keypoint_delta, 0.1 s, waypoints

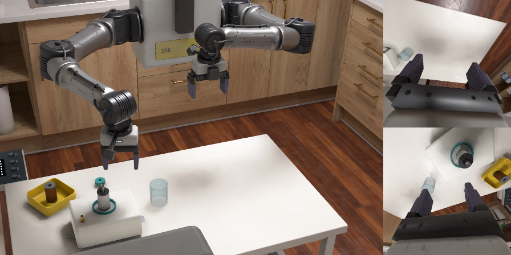R -180 864 1211, -1 100 0, -100 -1 -5, 70. L 60 795 1501, 0 100 0, 94 0 35, 94. Camera 1064, 1 53 85, 100 -1 0

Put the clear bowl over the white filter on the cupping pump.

R574549558502499499502499499 L500500500
